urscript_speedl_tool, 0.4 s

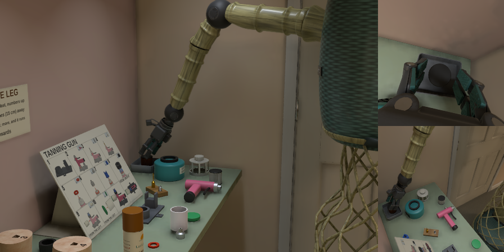R -189 573 2162, -53 83 19, 34 0 94, 70. Camera 658, 0 21 98, 100 0 0

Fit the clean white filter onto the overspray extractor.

speedl(in_tool([-0.076, -0.034, -0.170, 0.01, -0.03, -0.02]), a=5)
rq_move(78)
